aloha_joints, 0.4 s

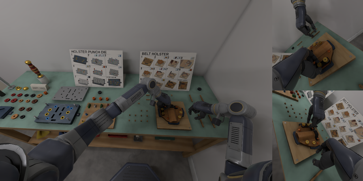R joints 77 29 -52 99 55 -92 -47, 432 -333 71, 0 0 -100, 79 61 0, 12, tips 15 28 124, 15 65 125, 7 43 74, -10 40 66, -22 39 59. L joints -11 52 -43 55 60 -72 -50, 487 -154 50, 0 1 -100, 4 100 1, 5, tips 13 -33 123, 15 -63 124, 7 -44 68, -10 -40 60, -22 -40 55. Torso joints 600. Base. Head 3 48. Camera 112 2 640, 67 4 -74, 5 -100 0
[-0.200, 0.914, -0.752, 0.956, 1.053, -1.258, -0.865, 0.06, 0.013, -0.033, 0.123, 0.015, -0.063, 0.124, 0.007, -0.044, 0.068, -0.010, -0.040, 0.060, -0.022, -0.040, 0.055, 1.337, 0.509, -0.905, 1.727, 0.956, -1.603, -0.826, 0.12, 0.015, 0.028, 0.124, 0.015, 0.065, 0.125, 0.007, 0.043, 0.074, -0.010, 0.040, 0.066, -0.022, 0.039, 0.059, 0.600, 0.000, 0.000, 0.000, 0.052, 0.838]

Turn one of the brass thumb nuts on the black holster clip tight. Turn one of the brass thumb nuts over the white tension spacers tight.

[-0.210, 0.733, -0.747, 1.266, 0.482, -1.170, 0.016, 0.00, 0.017, -0.048, 0.119, 0.017, -0.050, 0.121, 0.007, -0.044, 0.069, -0.010, -0.041, 0.061, -0.021, -0.040, 0.055, 1.335, 0.512, -0.904, 1.723, 0.958, -1.602, -0.827, 0.12, 0.015, 0.028, 0.124, 0.015, 0.065, 0.125, 0.007, 0.043, 0.074, -0.010, 0.040, 0.065, -0.021, 0.039, 0.059, 0.600, 0.000, 0.000, 0.000, 0.054, 0.838]
